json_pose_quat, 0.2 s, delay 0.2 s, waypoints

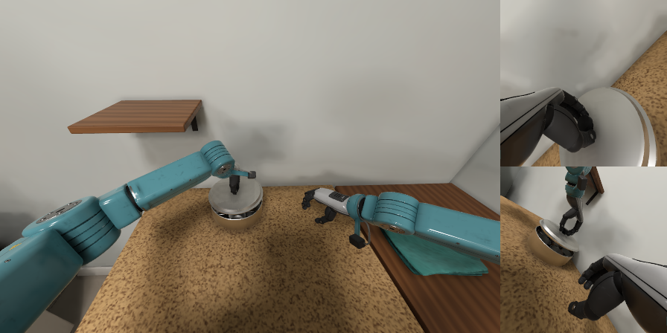R 532 -218 888, 28 17 -95, 81 49 32, 37, tips 15 21 125, 21 73 125, 4 73 126. L 646 26 897, 0 -3 -100, -100 10 0, 26, tips 16 -30 122, 21 -71 124, 4 -73 123. Base. Head -3 35. Camera 178 -5 1324, 81 -4 -58, -5 -100 0
{"right": {"position": [0.532, -0.218, 0.888], "rotation": [0.082, 0.485, 0.859, 0.142], "gripper": 0.037, "thumb": [0.015, 0.021, 0.125], "index": [0.021, 0.073, 0.125], "middle": [0.004, 0.073, 0.126]}, "left": {"position": [0.646, 0.026, 0.897], "rotation": [0.011, 0.671, -0.741, 0.012], "gripper": 0.026, "thumb": [0.016, -0.030, 0.122], "index": [0.021, -0.071, 0.124], "middle": [0.004, -0.073, 0.123]}, "base": [0.000, 0.000, 0.000], "head": [-0.050, 0.618]}

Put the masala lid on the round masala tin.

{"right": {"position": [0.532, -0.217, 0.887], "rotation": [0.079, 0.489, 0.857, 0.142], "gripper": 0.048, "thumb": [0.015, 0.013, 0.125], "index": [0.021, 0.080, 0.125], "middle": [0.004, 0.080, 0.125]}, "left": {"position": [0.617, 0.048, 0.917], "gripper": 0.045, "thumb": [0.016, -0.017, 0.124], "index": [0.021, -0.080, 0.125], "middle": [0.004, -0.081, 0.125]}, "head": [-0.032, 0.603]}
